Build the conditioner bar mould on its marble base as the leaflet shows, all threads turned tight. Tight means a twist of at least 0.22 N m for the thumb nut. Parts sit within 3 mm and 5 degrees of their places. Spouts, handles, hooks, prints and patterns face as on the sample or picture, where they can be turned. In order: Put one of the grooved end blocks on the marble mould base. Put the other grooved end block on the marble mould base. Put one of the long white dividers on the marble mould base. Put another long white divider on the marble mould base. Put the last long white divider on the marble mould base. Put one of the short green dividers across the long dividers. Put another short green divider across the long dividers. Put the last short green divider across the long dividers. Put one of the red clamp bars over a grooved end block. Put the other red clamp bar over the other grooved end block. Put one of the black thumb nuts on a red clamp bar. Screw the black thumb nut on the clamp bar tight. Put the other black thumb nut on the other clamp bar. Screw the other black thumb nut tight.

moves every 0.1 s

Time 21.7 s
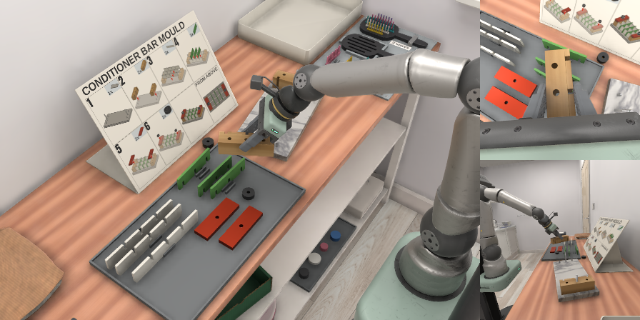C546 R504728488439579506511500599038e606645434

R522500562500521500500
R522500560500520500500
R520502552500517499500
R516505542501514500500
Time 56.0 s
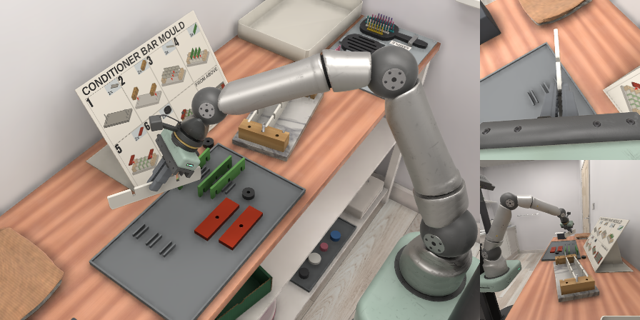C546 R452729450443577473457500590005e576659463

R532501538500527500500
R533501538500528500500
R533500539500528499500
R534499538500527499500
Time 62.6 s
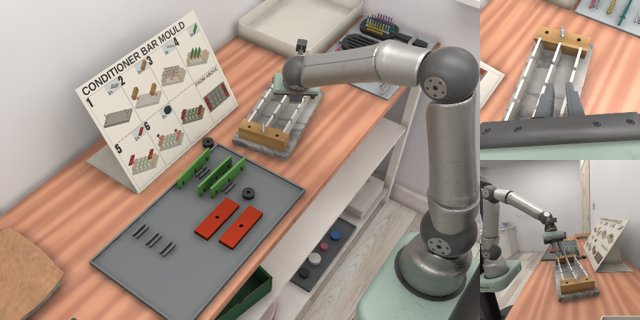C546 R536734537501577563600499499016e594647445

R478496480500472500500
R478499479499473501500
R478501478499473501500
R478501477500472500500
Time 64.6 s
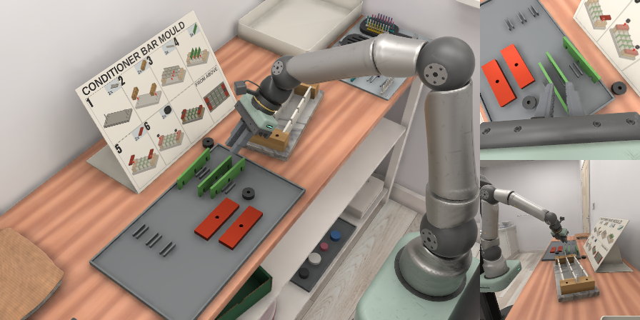C546 R495737486445578471453500588016e594651458

R489516481500473500500
R492517484500476500500
R494517489500482500500
R496516492500488500500
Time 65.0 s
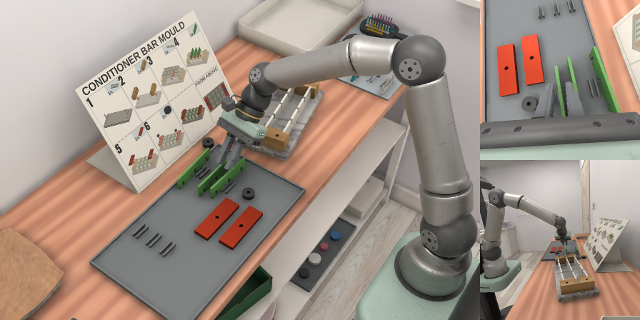C546 R491744479459578453425500566016e586657468

R497512494500494500500
R499506498500498500500
hold
hold
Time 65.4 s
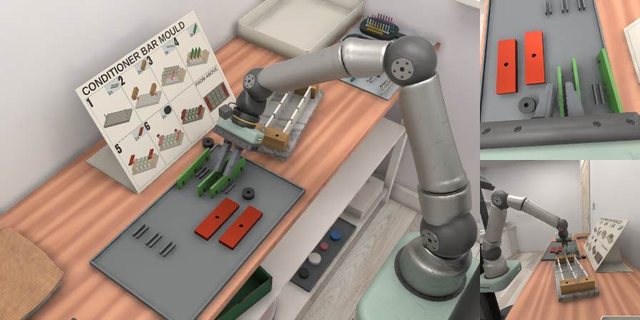C546 R490747478462578451421500561016e584659470

hold
R499506499
R497512497
R496514496
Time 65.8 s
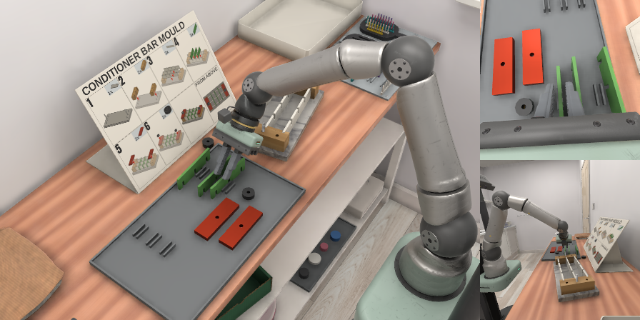C546 R489751477462578451421500562016e583660471

R497514496
R498512496
R498509497
R499505499
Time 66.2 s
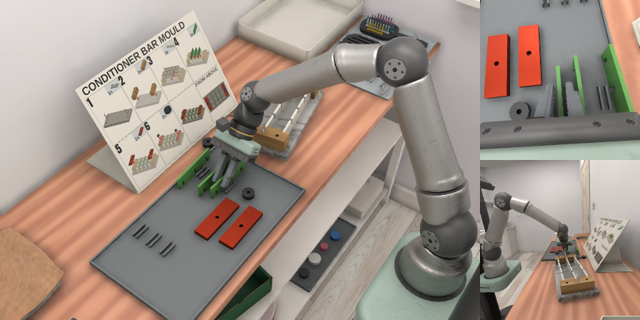C546 R488756475462578451421500562016e581661473

hold
hold
R500500500500500500484
hold
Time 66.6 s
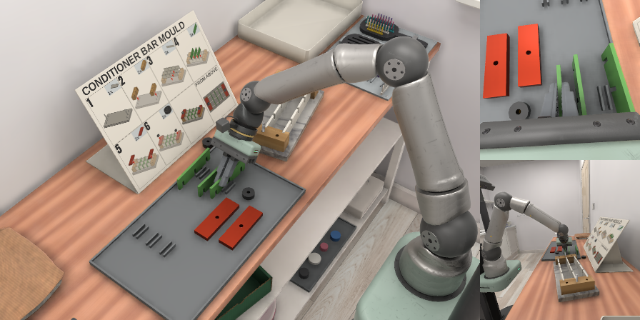C546 R488756475462578451421500562005e581662473

hold
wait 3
R500489500
R500476500
R500462500500502500500
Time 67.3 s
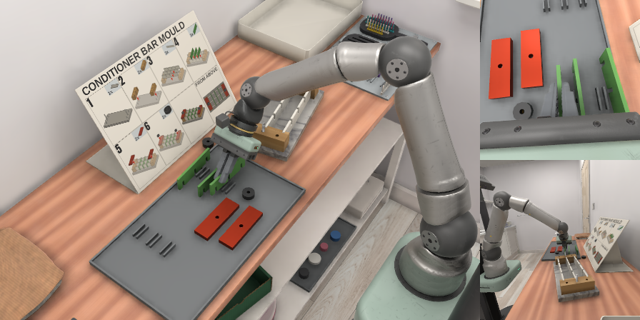C546 R488751475462579451421500562005e582660471

R501454504500506500500
R507453518500514500500
R514459534500522500500
R521475549500525500500
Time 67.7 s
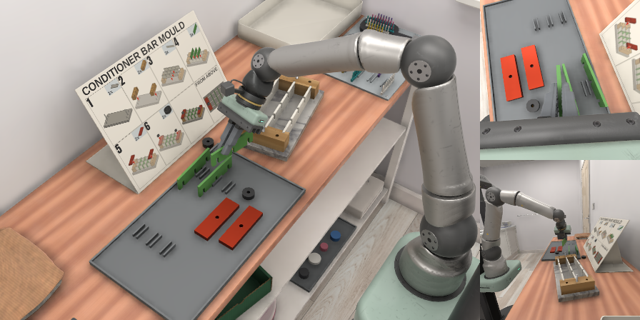C546 R491731484453579460436500577005e591653462

R526491557500525500500
R528499562500525500500
R529500562500526500500
R529501562500526500500
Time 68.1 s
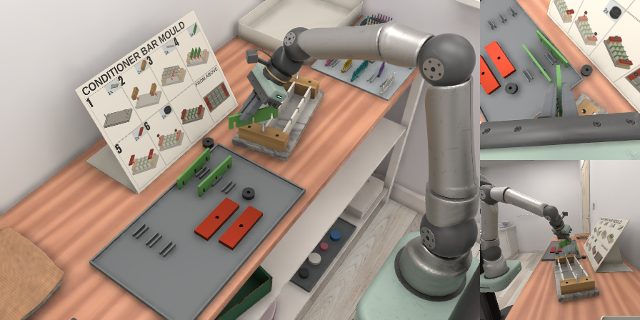C546 R502729506442579478465500594005e597651460

R529501562500525500500
R529500561501525500500
R530500562501526500500
R531500561500526500500
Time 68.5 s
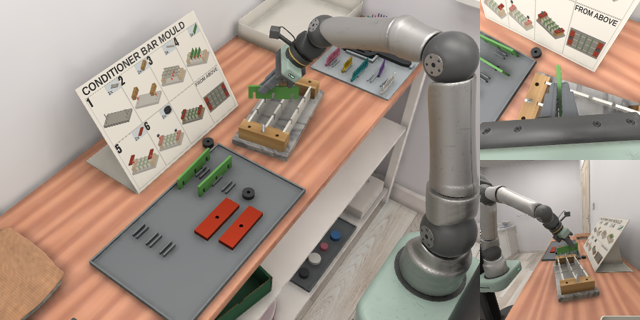C546 R516729537438578505509500600005e600652463

R529503558500524500500
R523513546501521500500
R516524532500516500500
R508525516500509500500
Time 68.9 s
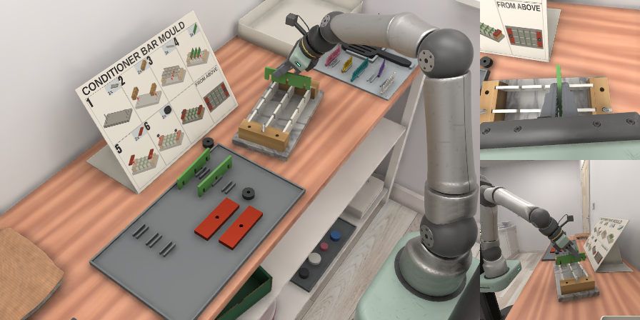C546 R526734558443578524539501592005e599654469

R503521505
R500511499
hold
R500501499500500499500
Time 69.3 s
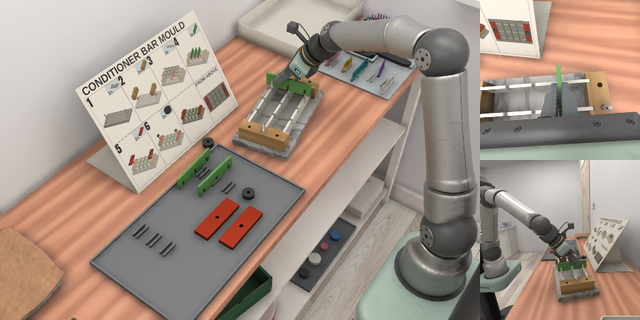C546 R527740559443578526542500591005e598655472

hold
hold
hold
R499500500
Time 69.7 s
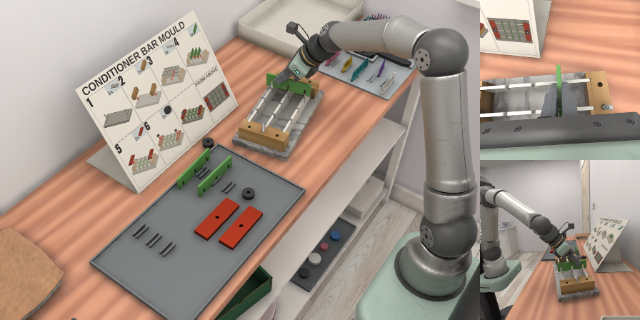C546 R527740559444579526542500591005e598656471

R499502500
R500504500
R500504500
R500504500
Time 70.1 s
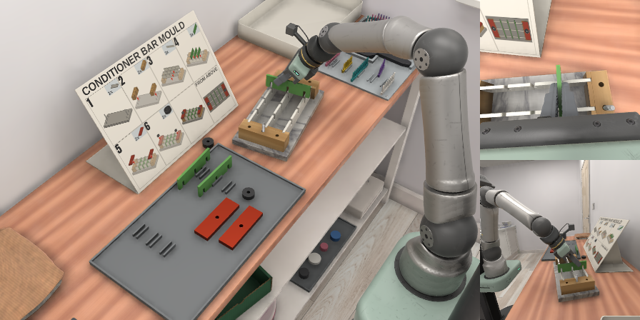C546 R527742559444579526542500591005e598656472

R500505500
R500506500
R500506500
R500505500
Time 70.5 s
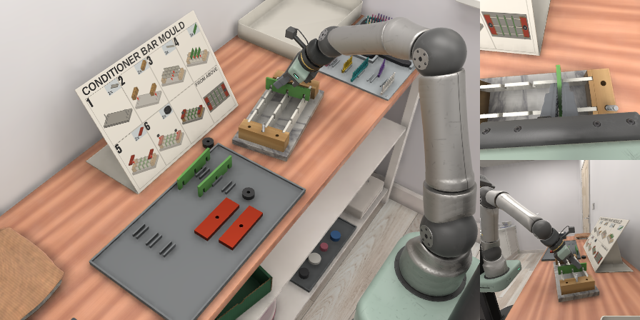C546 R527744559444579526542500591005e598656473

R500505500
R500506500
R500506500
R500505500
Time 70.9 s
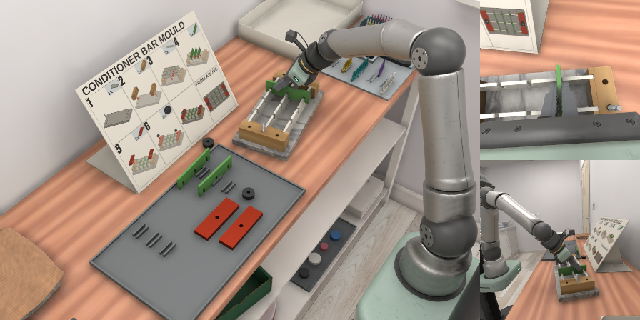C546 R527747559444579526542500591005e598657474

R500505500
R500506500
R500506500
R500506500
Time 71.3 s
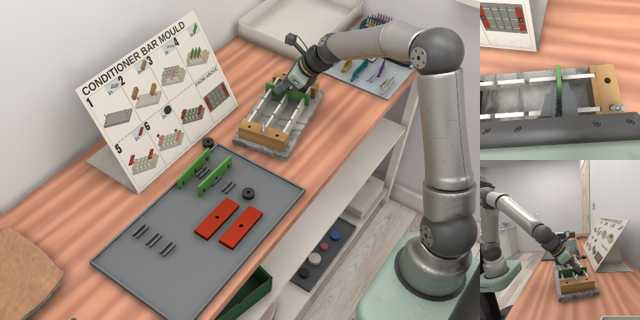C546 R527749559444579526542500591005e598658476

R500505500
R500505500
R500506500
R500506500
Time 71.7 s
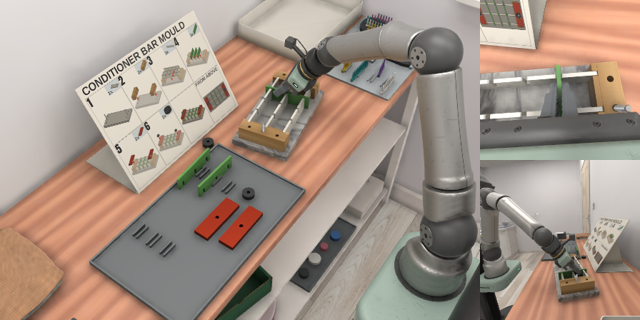C546 R527752559444579526542500591005e598658477

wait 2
R500501500
hold
R500501500500500499511
hold
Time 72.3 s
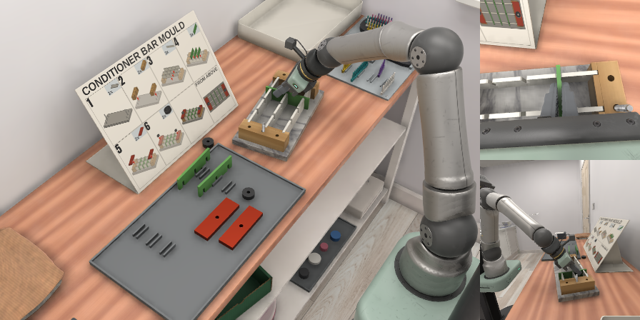C546 R527752559444579526542500591016e598659477

hold
hold
hold
hold
R500489500
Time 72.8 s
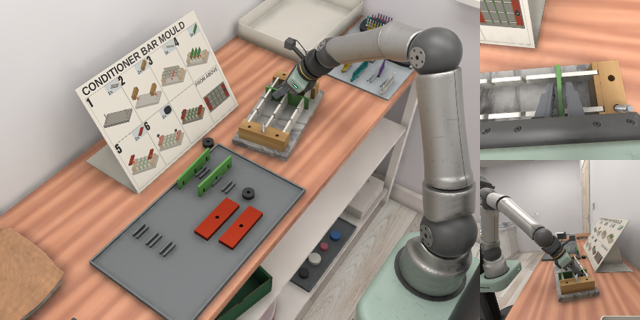C546 R527752559445579526542500591016e598659477

R500477499500499500500
R498465496500494500500
R494460490499488500500
R485466475500482500500
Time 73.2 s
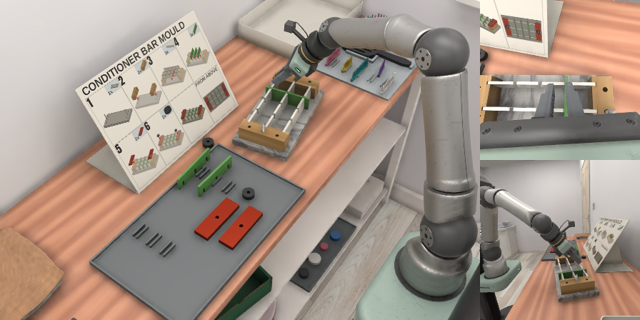C546 R526739557442579520533500594016e599656472

R475478459500478500500
R470491450500477500500
R468498447500476501500
R468501446500476501500
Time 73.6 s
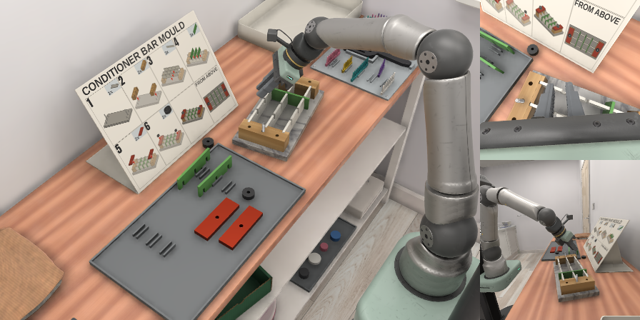C546 R512733534438579497494500600016e598654468

R469502446499476500504
R470502446499476500500
R470502446500476500500
R470501446500476500500
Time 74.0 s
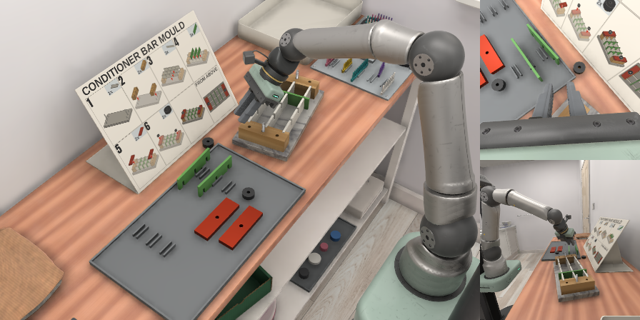C546 R500734512443579477463500593020e594654467

R470502448500477500500
R471506449499477500500
R473512450499477500500
R477520459499479501500
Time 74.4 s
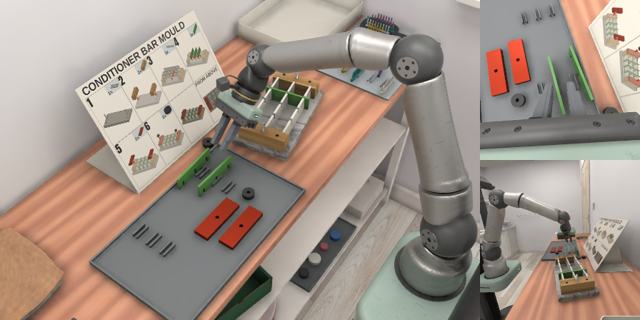C546 R486738487456579456430500571020e586658470

R483524469500482501500
R490524481500488500500
R494519489500494500500
R497511496
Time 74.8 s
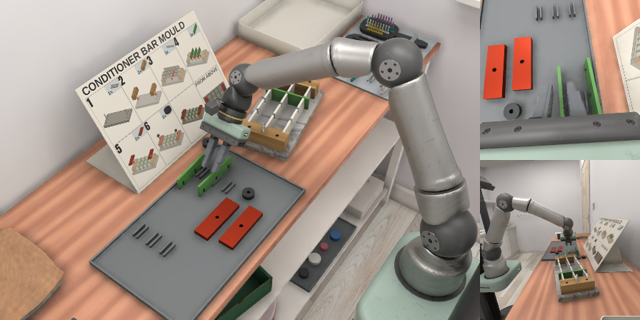C546 R482746480463579450420500559020e579663475

hold
R500500500
hold
R500501500
R499506499
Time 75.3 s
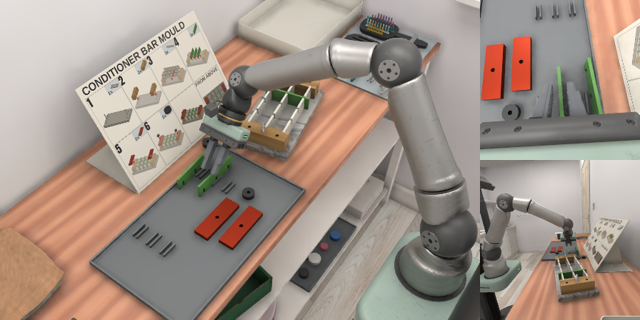C546 R482748479463579450420500559020e579663475

R498511497
R497514496
R497514495
R497512496
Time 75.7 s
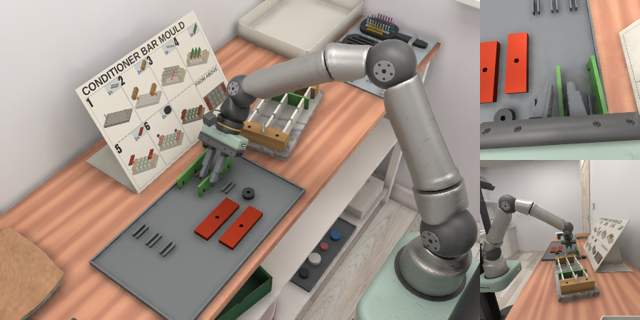C546 R481754477463578450420500559020e577665476

R498509497
R499505499
hold
hold
R500500500500500500480
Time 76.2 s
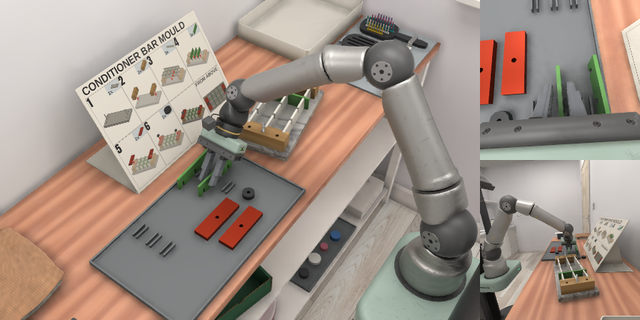C546 R480756477463578450420500559020e576666477

hold
hold
hold
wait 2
R500490500
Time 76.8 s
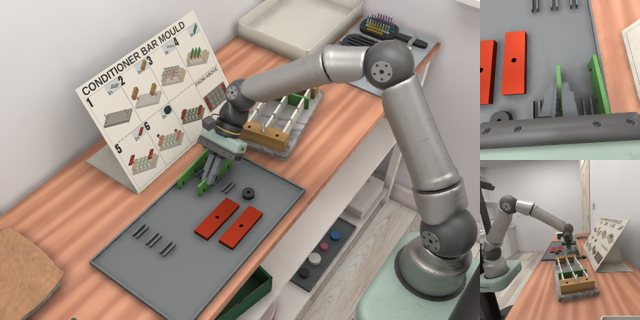C546 R480756477463578450420500559005e576666477

R500478500
R500466500500501500500
R501459503500504500500
R506454512500513500500
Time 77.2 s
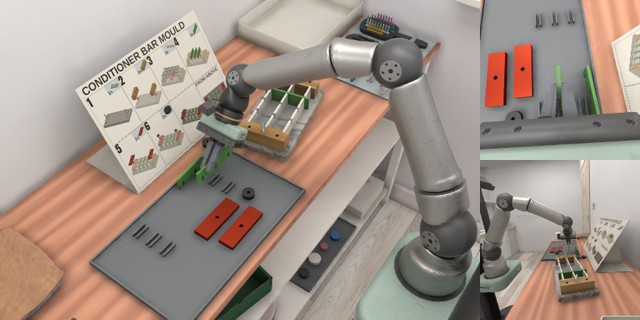C546 R480744477462579451421500561005e580661472

R512456525500522500500
R521471538500526500500
R527488549500526500500
R531498554500527500500
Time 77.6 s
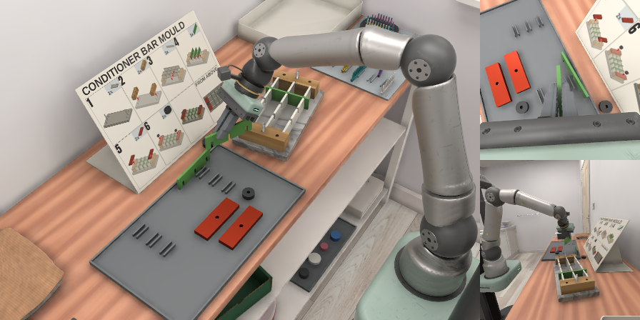C546 R489729493447579468449500586005e591654463

R532500554500527500500
R532500554500527500500
R532501555500526500500
R533500554500526500500
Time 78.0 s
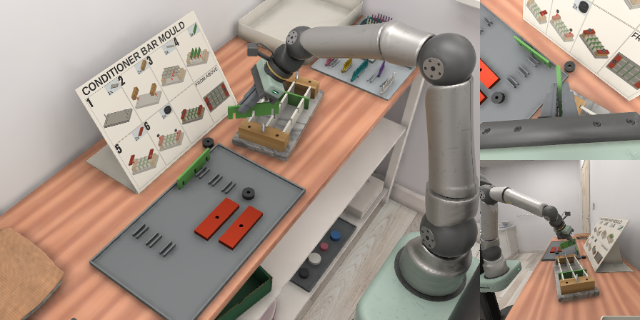C546 R501729515439578489483500599005e597651461

R533500554500527500500
R533501553500527499500
R531504551501525499500
R524514539501521500500
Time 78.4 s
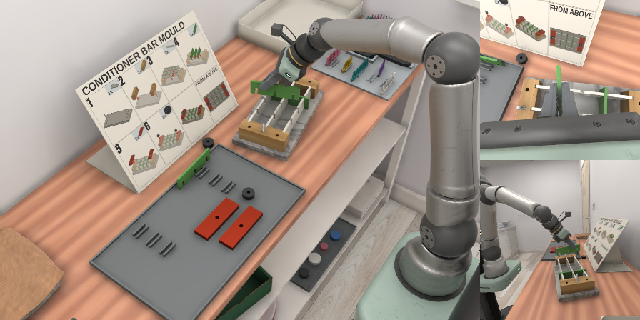C546 R517730541441579517528500596005e600651461

R516524524500516500500
R507525512500509500500
R502520503
R500511500
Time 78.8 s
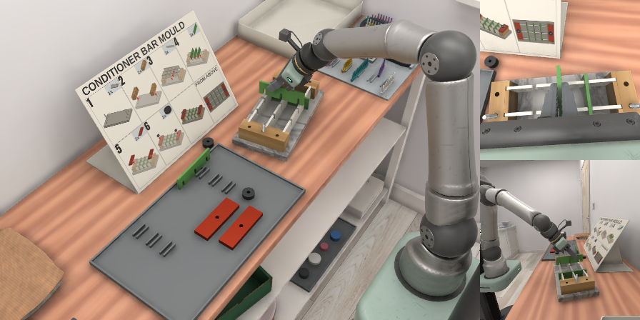C546 R522739548444578526542500591005e599652465

hold
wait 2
R500501500
R499502500500500499500
R499503499
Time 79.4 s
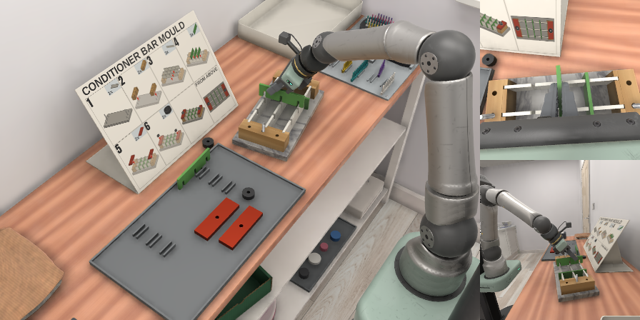C546 R522741548444579526542500591005e598653465

R500504499
R500505500
R500506500
R500506500
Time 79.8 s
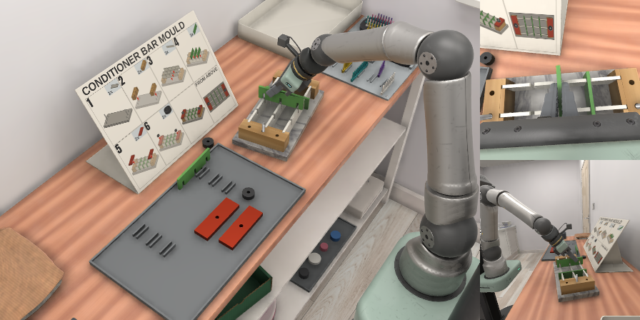C546 R521743548444579526542500591005e598653466

R500505500
R500505500
R501505500
R501506500
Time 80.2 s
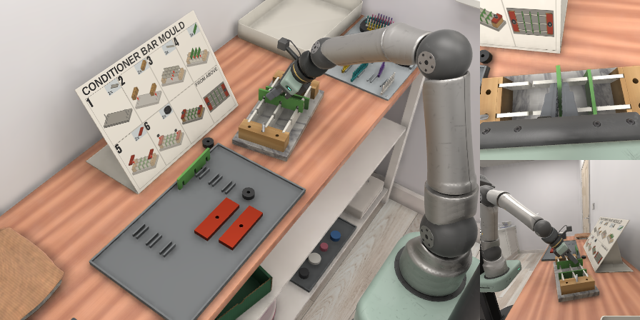C546 R521745548444579526542500591005e598654467

R500506500
R499506500
R500505500
R500505500
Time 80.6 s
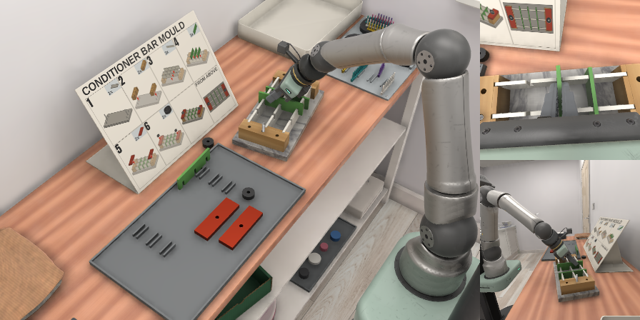C546 R522748548444579526542500591005e598654469

R500506500
R500506500
R500505500
R500505500
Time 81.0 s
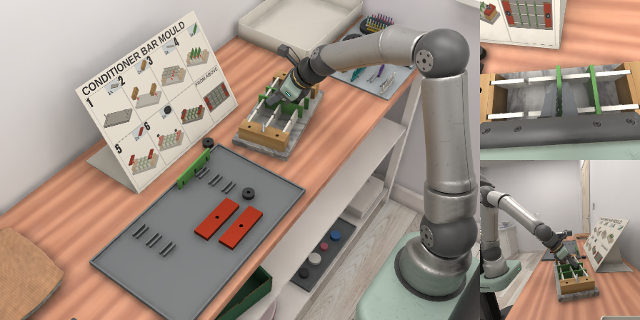C546 R521750548444579526542500591005e598655470

R500506500
R501505500
R500503500
hold
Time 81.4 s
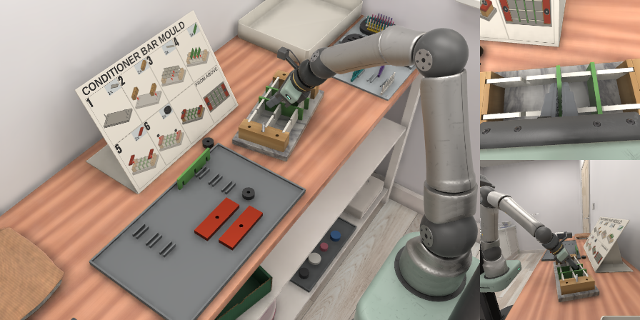C546 R522752548444579526542500591005e598655471

hold
hold
R500501499500500500511
hold
hold
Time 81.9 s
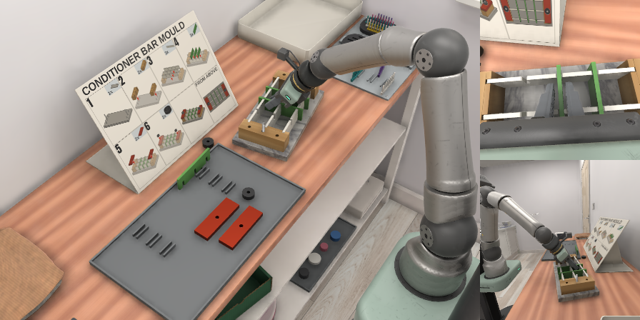C546 R522752548444579526542500591016e598655471

hold
hold
hold
R500488500
R499474500500499500500
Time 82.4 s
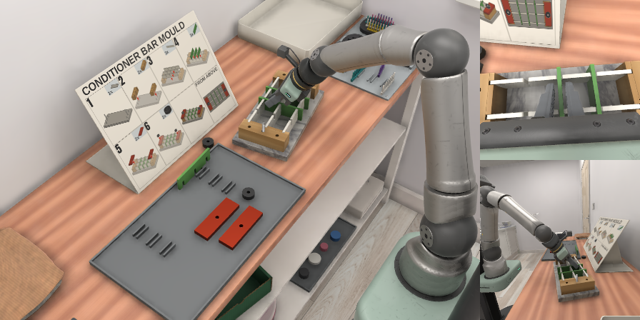C546 R521749548444579526542500591016e598655470

R496462495500492500500
R490458489500484500500
R477468475500478500500
R464483462500474500500
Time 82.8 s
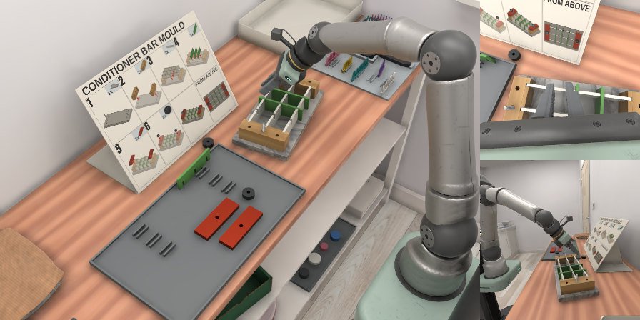C546 R514734539439579511517500599016e599653465

R458494455500472501500
R457499453500472501500
R458502453499472500500e481508510
R459502454499472500504
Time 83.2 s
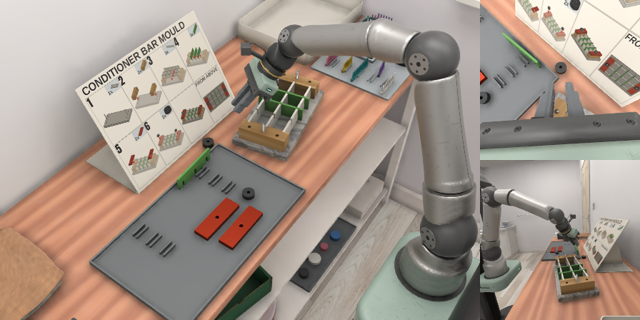C546 R496733519441579484474500596018e593655469

R459502453500472501500
R459502454500473501500
R460505454500473500500
R463511456500473500500
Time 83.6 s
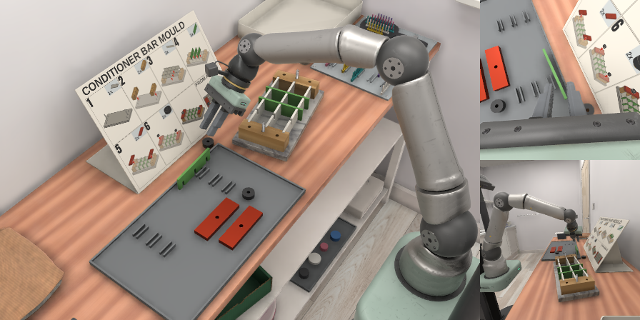C546 R478735498452579461436500577020e582662475

R469519462499475501500
R477525470499479501500
R486525480500485500500
R492521488500492500500
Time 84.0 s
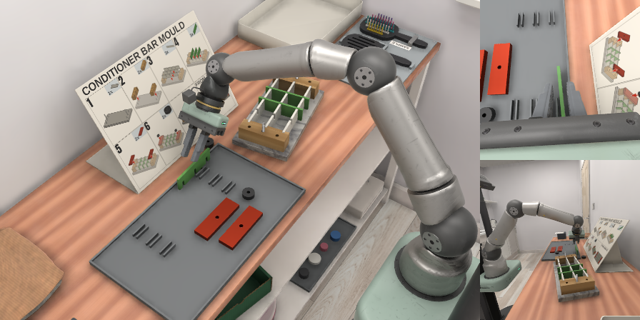C546 R469745486465578448417500556020e569672480

R497512495
R500504499500500500500
hold
R500499501500500500500
